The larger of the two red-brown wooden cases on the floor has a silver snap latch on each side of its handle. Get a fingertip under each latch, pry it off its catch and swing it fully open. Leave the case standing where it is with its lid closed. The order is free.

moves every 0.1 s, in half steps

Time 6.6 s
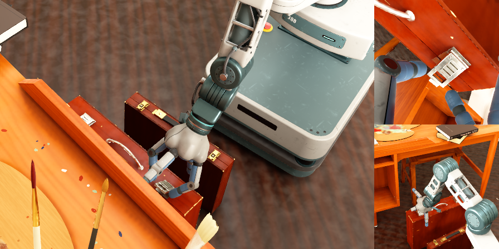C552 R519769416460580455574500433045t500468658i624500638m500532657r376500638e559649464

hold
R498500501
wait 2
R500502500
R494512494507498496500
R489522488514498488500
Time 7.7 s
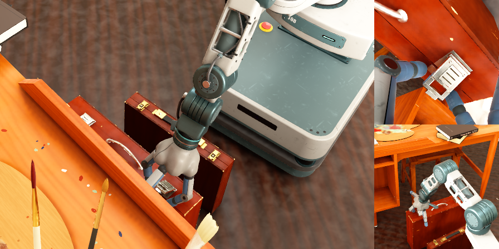C552 R518775412474592471575500433045t500468658i624500638m500532657r376500638e556654463

R516488494513500487500
R515478504507500493500
R513474513505500497500
R514472514502500499500
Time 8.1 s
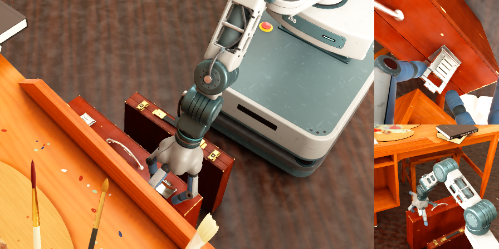C552 R521772413478594476574500433045t500468658i624500638m500532657r376500638e557651464

R517476518
R519482521t500501500
R518488519
R514492517
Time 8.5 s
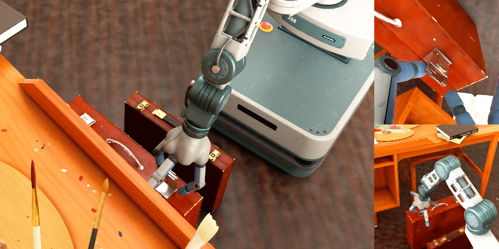C552 R524767417478594475574500433044t500469658i624500638m500532657r376500638e559645466

R509496511
R507500507
hold
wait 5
R503500501
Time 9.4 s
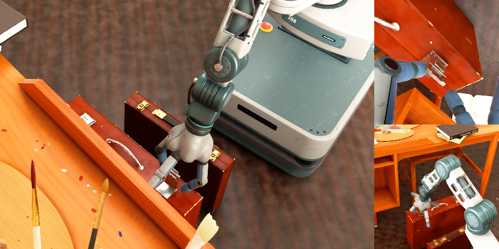C552 R526767419478594476575500433044t500469658i624500638m500532657r376500638e559644466

Rt500499500
hold
Rt500500499
hold
R493494497t500505500m500495500
R483488490t500504500
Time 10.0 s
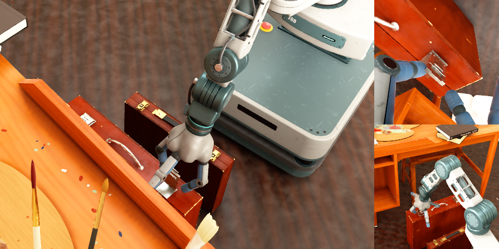C552 R526767418478595476575500433044t500469657i624500638m500531658r376500638e559644466

R463478488t500504500m500495500
R440474497t500505500m500495500
R422472516t500507498i499500501m500489496r501500501
R417476534t500503500i500500499m500498500r500500499
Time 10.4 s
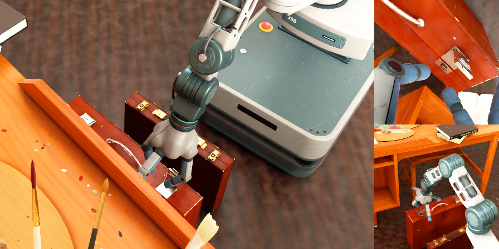C552 R515762418478595476574500433029t500476657i624500638m500523657r376500638e554643470

R419482547t500506497i499500501m500489495r501500501
R421488555t500498501i501500499m500503501r499500499
R426492562t500498501
R425494565t500497502m500506503
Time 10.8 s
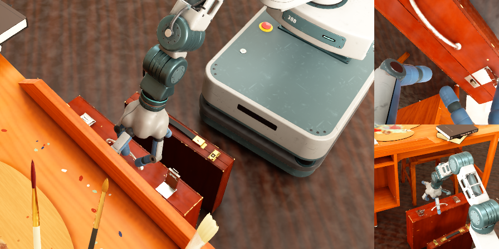C552 R498759429478595476575500433025t500477657i624500638m500521656r376500638e545643480

R425498565
R428500565
R429502567
R429506567
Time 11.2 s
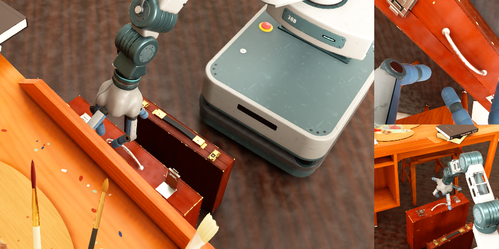C552 R483759443478595476575500433029t500476657i624500638m500524658r376500638e536645490

R429510567
R431514566
R436520562
R443528555
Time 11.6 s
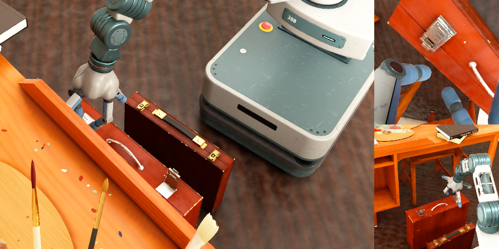C552 R469762456478595476574500433029t500476657i624500638m500524658r376500638e527651499

R459530539
R475530524
R489522509
hold
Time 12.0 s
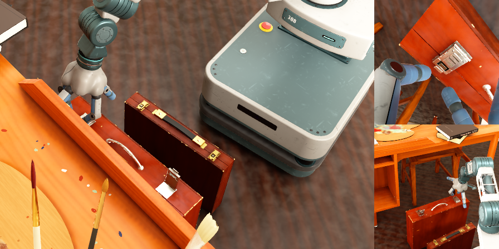C552 R462768462479595476575500433029t500476657i624500638m500524658r376500638e523657503

hold
hold
hold
R502508499
R503516501
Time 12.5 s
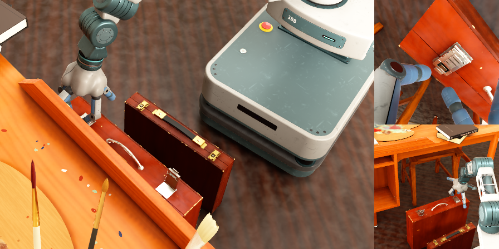C552 R462768462478594476574500433029t500476657i624500638m500524658r376500638e523657503

R501526502
R501530502t500505500m500495500
R500526500
R500518500t500505500m500495500
